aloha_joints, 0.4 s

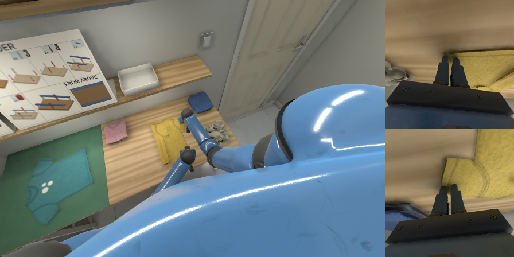R joints -4 14 74 -2 -65 4, 609 -183 19, 41 0 -91, 0 100 0, 12. L joints -56 0 91 -17 -70 40, 373 -115 19, 43 -15 -89, 33 95 0, 11. Torso joints 767. Base. Camera 89 -27 856, 45 -20 -87, -41 -91 0
[-0.986, 0.008, 1.582, -0.300, -1.223, 0.702, 0.12, -0.074, 0.245, 1.298, -0.033, -1.126, 0.078, 0.12, 0.767, 0.000, 0.000, 0.000]

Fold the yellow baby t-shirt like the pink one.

[-0.974, 0.003, 1.582, -0.295, -1.214, 0.691, 0.09, -0.082, 0.249, 1.285, -0.034, -1.123, 0.086, 0.07, 0.767, 0.000, 0.000, 0.000]
